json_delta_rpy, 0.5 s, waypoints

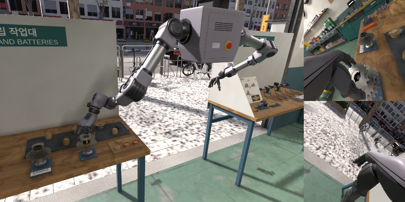R 371 -509 247, 0 0 -100, 100 0 0, 96, tips 15 -12 123, 26 105 124, 5 106 125, -16 106 122, -40 102 103. L 223 643 121, -1 1 -100, 51 -86 -1, 81, tips 15 1 124, 25 -95 126, 5 -95 125, -12 -42 56, -28 -39 51. Base. Camera -771 770 666, 83 -46 -33, -48 -88 3

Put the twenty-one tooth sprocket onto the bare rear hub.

{"right": {"position": {"x": -0.1, "y": -0.3, "z": 0.1}}, "left": {"position": {"x": -1.4, "y": 0.2, "z": -9.7}, "rotation": {"roll": -0.1, "pitch": 0.1, "yaw": 0.5}, "grip": 0.69, "thumb": {"thumb_x": 0.4, "thumb_y": -9.7, "thumb_z": 1.0}, "index": {"index_x": 0.0, "index_y": 5.7, "index_z": 0.8}, "middle": {"middle_x": 0.0, "middle_y": 4.7, "middle_z": 0.0}, "ring": {"ring_x": 0.1, "ring_y": 0.0, "ring_z": -0.1}, "little": {"little_x": 0.3, "little_y": 0.3, "little_z": 0.8}}}
